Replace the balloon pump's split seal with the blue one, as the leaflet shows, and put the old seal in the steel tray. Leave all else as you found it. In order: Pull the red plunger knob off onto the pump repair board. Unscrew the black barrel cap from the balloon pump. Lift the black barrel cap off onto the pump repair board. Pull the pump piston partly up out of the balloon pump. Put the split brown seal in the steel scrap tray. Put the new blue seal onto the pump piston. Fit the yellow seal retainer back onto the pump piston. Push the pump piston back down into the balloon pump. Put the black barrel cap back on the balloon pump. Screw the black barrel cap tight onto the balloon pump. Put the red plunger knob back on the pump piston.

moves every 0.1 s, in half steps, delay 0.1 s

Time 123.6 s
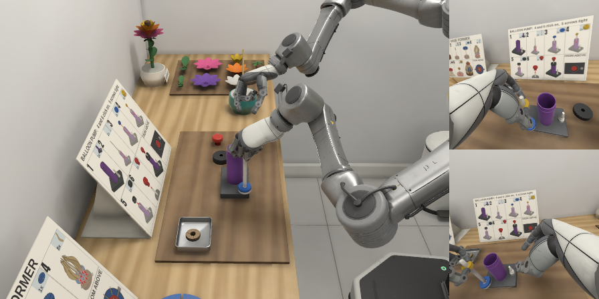C534 R516673554479575437405501533016t515528634i517573635m507547580r489543572e609611640 L512687513482591536590500544009t517467622i519432623m507452568r489453560e570662423

L501580498t500489497e523532498
L502576497t500489497e522530499
L504564498t500489497e519524500
L503546499t500489497
L503532499t500489496
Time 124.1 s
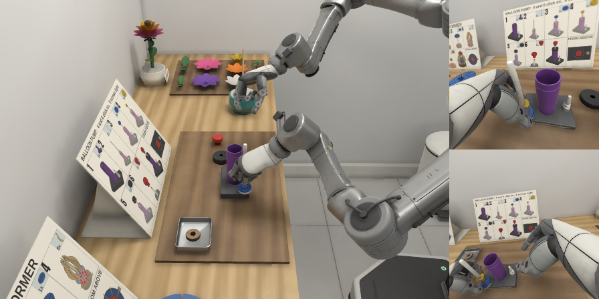C534 R516673554479575437405501533016t515528634i517573635m507547580r489543572e609611640 L512707513482591536590500544009t517467622i519432623m507452568r489453560e576669423

L501524498t500489496
L502516497t500494498i500505498
Lt500500501i500501500
Lt500501500i500499500
Lt500501500
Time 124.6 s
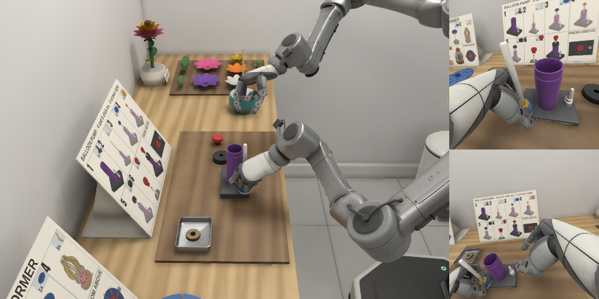C534 R516673554479575437405501533016t515528634i517573635m507547580r489543572e609611640 L512712512482591536590500544010t517468622i518431624m507452568r489453560e578672423

Lt500501500i500499500
Lt500501500
Lt500504500i500496500
hold
Lm500501502r500501502
Lt500501500i499499500m500501506r500502505
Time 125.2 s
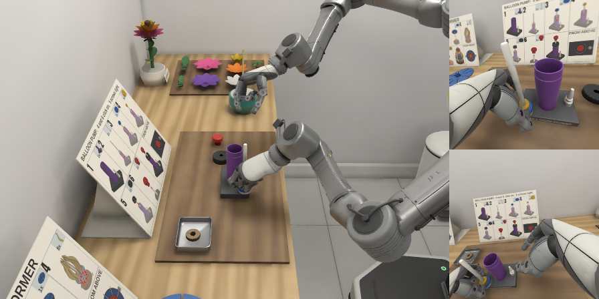C534 R516673554479575437405501532016t515528634i517573635m507547580r489543572e609611640 L512712512482591536590500544016t516472622i518427624m507452568r489453560e578672423

L501494498m500502508r500503507
L503484495m500501508r500502507
L503478492m500500506r500501506
L502480494m500499504
L502486497
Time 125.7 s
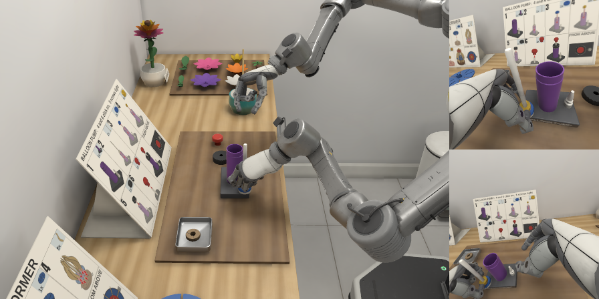C534 R516673554479574437405501532016t515528634i517573635m507547580r489543572e609611640 L512709512482591536590500544016t516472622i517426624m507454577r489456569e578671422

Lm500500502
hold
Lt500498500i500502500
Lt501495500i501505500
hold
Lt501495500i501505500
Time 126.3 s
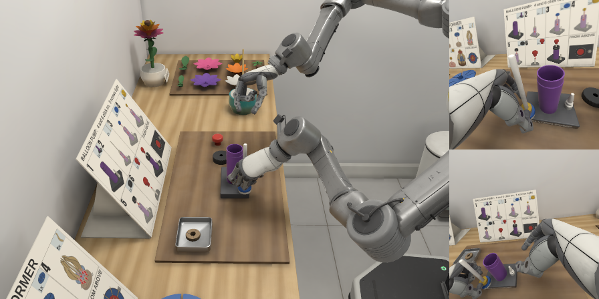C534 R516673554479575437405501533016t515528634i517573635m507547580r489543572e609611640 L512708511482591536590500544014t516471622i518428624m507453580r489456571e577671422

Lt500499500i500501500
Lt500496499i500504498m500500499
Lt500499500i500501500m499500500
Lt500498500i500502500
Lt500495499i501505499m500500498r500500498
Lt500499500i500501500m500499500r500500501
Lt500498500i500502500r500500501
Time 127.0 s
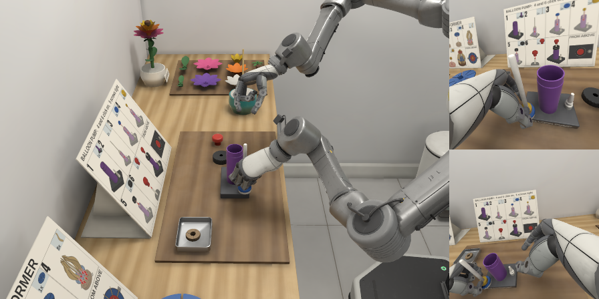C534 R516673554479575437405501533016t515528634i517573635m507547580r489543572e609611640 L512708511482591536590500544004t517464622i519434623m506453580r489456571e577671422

L502506497t499502501i499498501
L502514497m500500501
L503518499
L503518499e501502503
L503526499
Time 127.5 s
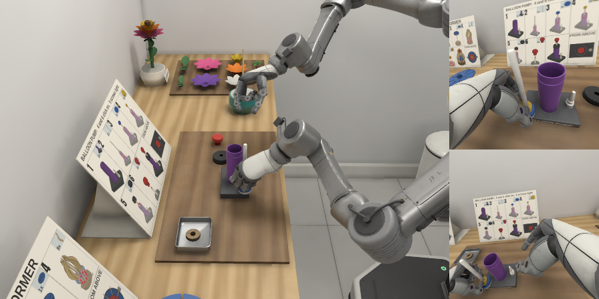C534 R516673554479575437405500532016t515528634i517573635m507547580r489543572e609611640 L512710511482591537590500544004t517464622i518434623m507453580r489456571e578672422

L500530500t500499500i500502500
R498500499 L501530498t500496500i501505499m500500498r500500498
L503528499t500492499i501508498m500500496r500500497
L503518499t501490499i502511497r500500497
L503506499t500491499m500500497r500500497
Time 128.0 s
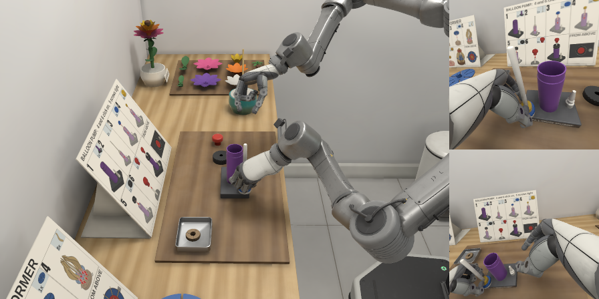C534 R516673554479574437405500533016t515528634i517573635m507547580r489543572e609611640 L512711511481591537590501544003t518462620i519434622m507453578r489456570e578671422

L503496499t500492499m500500497r500500497
L504486500t500494499i500507498
L504480500t500498499i500501499m500500501r500500501
L503478499t500503500i500495501r500500502
L501486498
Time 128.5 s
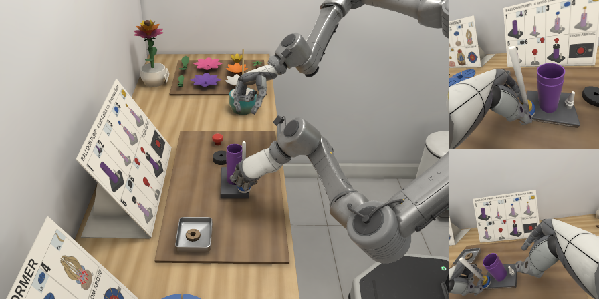C534 R516673554479575437405501533016t515528634i517573635m507547580r489543572e609611640 L513708511482591536590500544000t518460621i519438622m507453574r489456566e578671422

Lt499504500i499496500m500500501r500500501
Lt499507501i499494501m500500502r500500502
Lt499508501i499494501m500500503r500500502
Li499495501r500500502
L505498496t499504501m500500502
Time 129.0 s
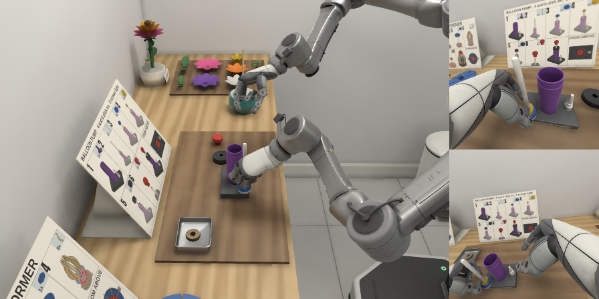C534 R516673554479575437405501533016t515528634i517573635m507547580r489543572e609611640 L512707511482591536590500544009t517467621i519430623m507453578r489456570e577671422

L513496480r500500501e502494478
L521492459503500502500m500500501
L522488438515498507500
R504496493500502500500 L519484425526496514500
R513486480500510500500 L513484428537492521500e575518410
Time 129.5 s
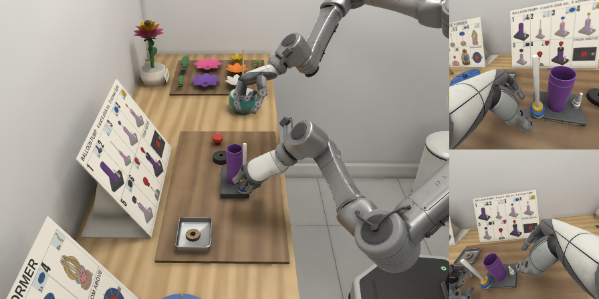C534 R516673554479574437405501532016t515528634i517573635m507547580r489543572e609611640 L516705504480589540589500545014t516471622i518428623m507453580r489456571e581671412

R522474464503520499500 L507486436542492524500e581522424
R533462448503530499500 L504488448538492522500e577524442
R537456434503536499500 L502492459532494517500
R535460425503536499500e432494439 L501494477519496512500
R527472423504534498500e424514422
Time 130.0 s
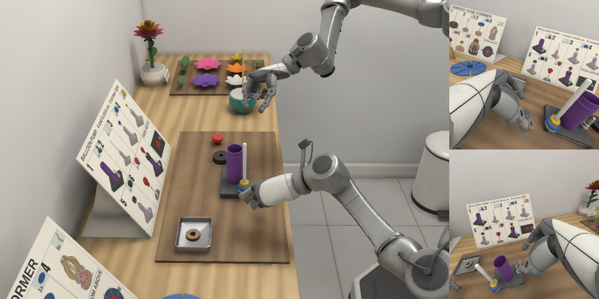C534 R521666544466575443414500552016t515528634i517573635m507547580r489543572e602610635 L517701489462567564586500551014t516471622i518428623m507453580r489456571e601676393

R509500423504524498500e431550419 L500500500502500501500
R491526424503514499500e446586424
R480544431e461600426
R476546440e476584437
R481540455e483554452
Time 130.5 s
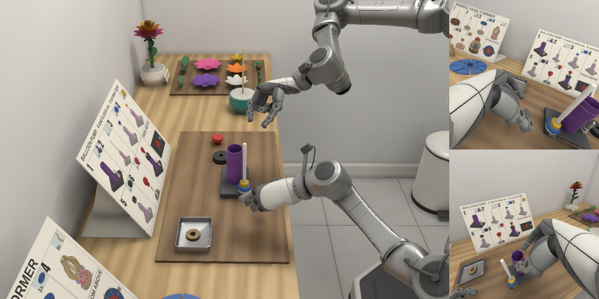C534 R521668524457577452426500567016t515528634i517573635m507547580r489543572e587625616 L516701488461564566586500551014t516471622i518428623m507453580r489456571e603677393

R488524471e488526466
R494512487e495514485
R499504497e497502493
Re499502497
hold
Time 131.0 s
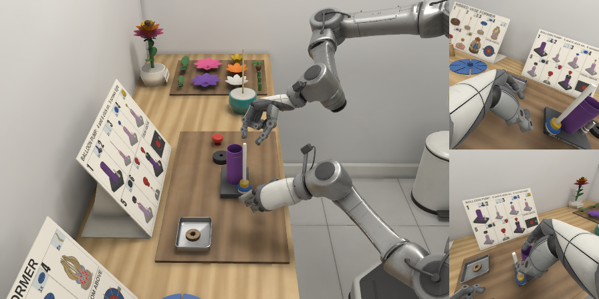C534 R517674517457577452426500567016t515528634i517573635m507547580r489543572e584632608 L516701488461564566586500551014t516471622i518428623m507453580r489456571e603677393

hold
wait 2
R503498502
R502498504 L502498504
R502498504
hold
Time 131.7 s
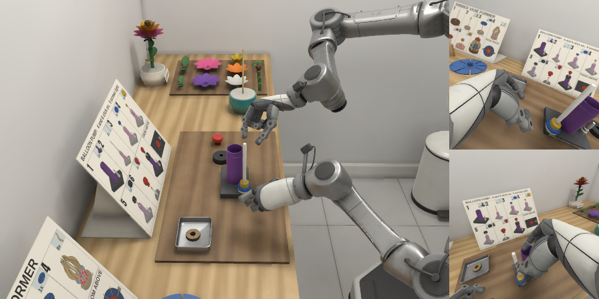C534 R518674517457577452426500567016t515528634i517573635m507547580r489543572e584632608 L516701488461564566586500551014t516471622i518428623m507453580r489456571e603677393

hold
Li500499501
Lt499503503i500497503m500500504r500500501
Lt497513510i499483511m499498520r500502514
Lt494528512i502469512m498477545r498489542
Lt494532508i505468507m499443549r498459557
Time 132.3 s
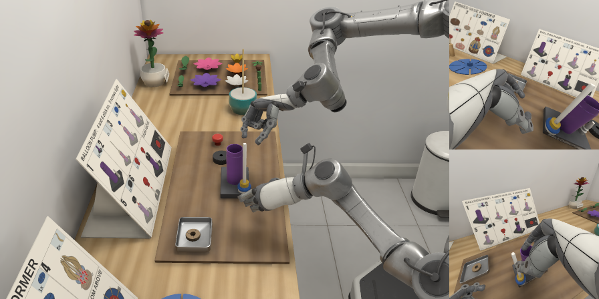C534 R518674518457577452426500567016t515528634i517573635m507547580r489543572e584632608 L516701488461564566586500551027t514478629i517417632m506453592r490459579e603677393

Lt496527501i505481501m499444533r497432545
Li506490499m502461511r500440519
Li503496499m502481500r502472502
Lm501490500r502489498
hold
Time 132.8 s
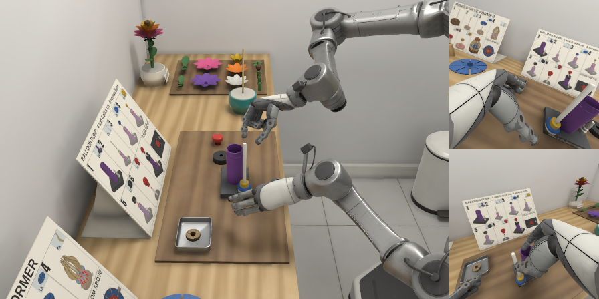C534 R518674518457577452426500567016t515528634i517573635m507547580r489543572e584632608 L516701488461564566586500551104t509510633i525388635m507391635r488391632e603677393

hold
R498508496t501503500i500499500
R492518490t501505500i500496500
R487524487t501504500
R486526484t500501500i500499500
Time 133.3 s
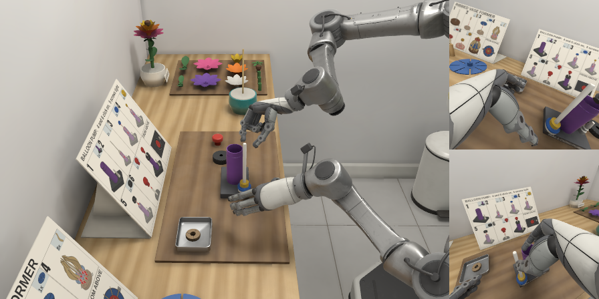C534 R516677516457577452426500567012t515531634i517571635m507547580r489543572e584634607 L516701488461564566586500551104t509510633i525388635m506387635r489387631e603677393

R489522488t500506499i500495499m500500499r500501498
R494516491t500501500i499499500m500499500r500501500
R498508496t500502499i500498499m500500499
Rt500498500i500501500m500500501r500500501
hold
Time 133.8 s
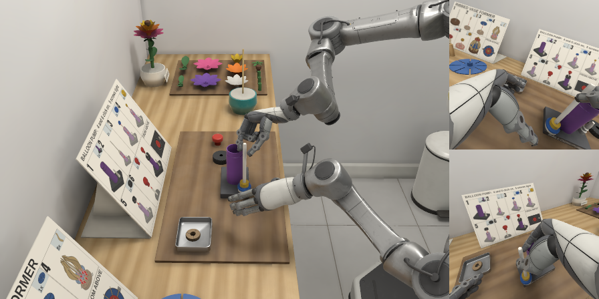C534 R513682514457577452426500567007t516534634i517568635m507547580r489544571e583638603 L516701488461564566586500551104t509510633i525388635m506387635r489387631e603677393

Rt500500501
Rt501503501i500498501
Rt501504500
Rt501506500i500496500
Rt501505500i500494500
Ri500494500
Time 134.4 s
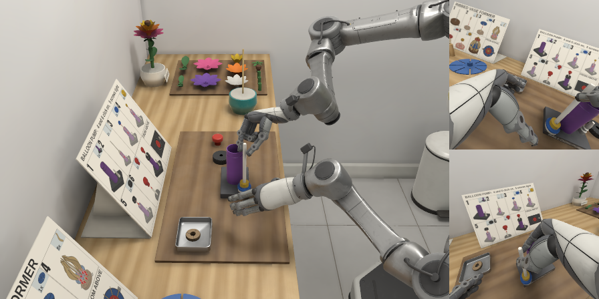C534 R513682514457577452426500567002t516538634i517566636m507547581r489544572e583638603 L516701488461564566586500551104t509510633i525388635m506387635r489387631e603677393

Rt501505500
Rt500503499i500497499
Rt501508497i501493497m500500498r500500498
Rt501513495i502487495m500500496r500500497
Rt501515495i502486495r500500497
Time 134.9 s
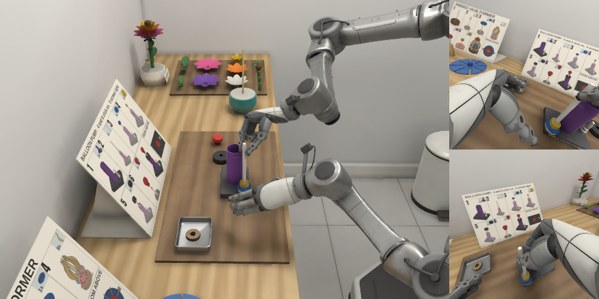C534 R513682514457577452426500567000t517541634i517562635m507547580r489544571e583638603 L516701488461564566586500551104t509510633i525388635m506387635r489387631e603677393

Rt501514495m500500496r500500497
R502494501t501514495m500500497r500500497
R502482501t501513495m500500497r500500497
R502464501t501513495m500500497r500500497
R502436501t501513496m500500497r500501497
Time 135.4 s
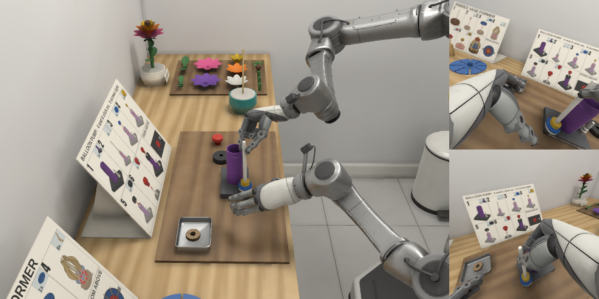C534 R513680513457577452425500567000t517542634i517562635m507547574r489544566e583637603 L516701488461564566586500551104t509510633i525388635m506387635r489387631e603677393

R503414502t501513496m500500497r500501497
R502402501t501513496m500500497r500501497e488444504
R502400501t501513495m500500497r500501497e487438501
R500404504t501513495m500500497e491440504
R498416511t501513495m500501498r500501499e496450507
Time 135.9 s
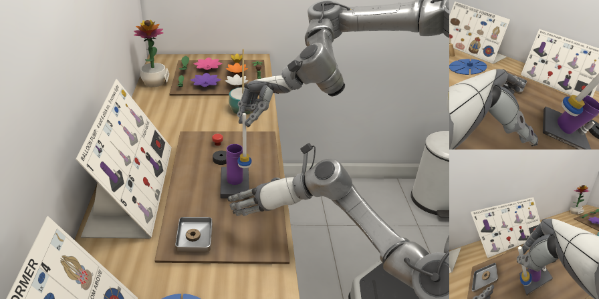C534 R513656514457576452426500567000t517541634i517562635m507548570r489545561e580625605 L516701488461564566586500551104t509510633i525388635m506387635r489387631e603677393

R491446525t501513496m500501498e504466517
R482474540t501513496e512484526
R476494549t501513496e516492531
R477502547t501513495
R487512532t501513495
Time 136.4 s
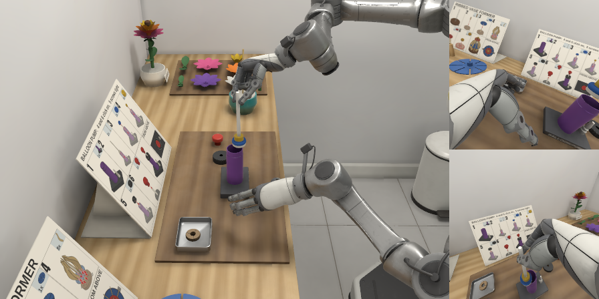C534 R508647523457577452426500567000t517541634i517562635m507549568r489546561e582616610 L516701489461564566586500551104t509510633i525388635m506387635r489387631e603677393

R495518516t501513495
R500512507t501513496
Rt501513496
Rt501513496
Rt501513495i502486495
